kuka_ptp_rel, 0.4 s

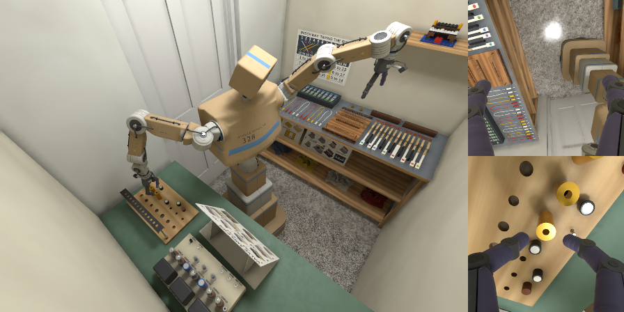R joints 62 143 -143 101 -18 11 -82, -200 -567 115, 0 0 -100, -59 80 0, 39, tips 0 -28 146, 0 28 146. L joints 148 2 147 44 -44 113 -161, 387 436 622, 0 0 -100, 0 -100 0, 126, tips 0 75 146, 0 -74 147. Torso joints 601. Base. Camera 740 -588 1227, -56 37 -74, 61 79 -7

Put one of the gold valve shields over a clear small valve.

R: PTP_REL {A1 3.86, A2 -1.42, A3 -2.83, A4 -2.60, A5 0.27, A6 -0.88, A7 -0.43}
